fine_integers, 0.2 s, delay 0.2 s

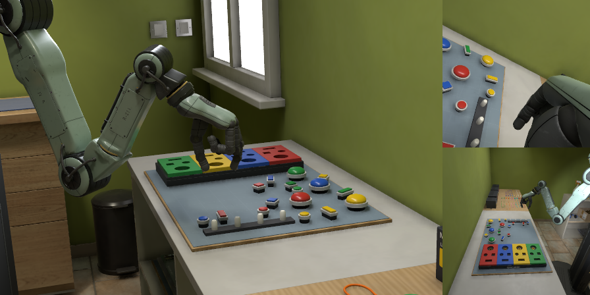R 539 -137 178, 2 0 -100, 100 -1 2, 27, tips 20 24 149, 20 88 150, 8 52 90, -13 48 80. Base. Camera 678 -1611 572, -9 97 -24, 100 8 -5
53859,-13663,17762,22253,22003,205,2677,1959,2440,14903,1980,8817,15020,794,5237,8978,-1328,4838,7973,0,0,0

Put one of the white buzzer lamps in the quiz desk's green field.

52897,-14075,16775,22265,22023,147,2660,1983,2427,14921,1966,8844,15021,785,5249,8967,-1329,4869,7979,-2,0,2
